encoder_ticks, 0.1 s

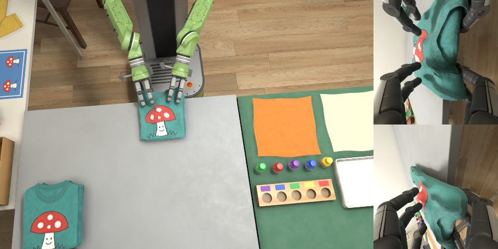R joints -20 -42 29 102 157 37 12, 469 -90 19, 83 17 -53, -53 0 -85, 66, tips 18 -41 147, 18 41 147, -18 38 147, -18 -38 147. L joints -28 -30 14 108 1 -38 31, 467 18 18, 80 -33 -50, -53 0 -85, 63, tips 18 42 147, 18 -37 147, -18 -38 147, -18 38 147. Torso joints 692. Base. Camera 976 18 1179, -31 4 -95, 10 99 0
1823,1573,2377,3211,3837,2470,2184,66,18,-41,147,18,41,147,-18,38,147,-18,-38,147,1735,1707,2203,3280,2062,1619,2401,63,18,42,147,18,-37,147,-18,-38,147,-18,38,147,692,0,0,2048

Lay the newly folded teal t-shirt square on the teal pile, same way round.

1821,1567,2381,3219,3833,2476,2185,55,18,-37,146,18,28,145,-18,26,145,-18,-26,145,1732,1701,2207,3290,2062,1610,2405,39,18,31,146,18,-16,143,-18,-17,143,-18,18,143,692,0,0,2048
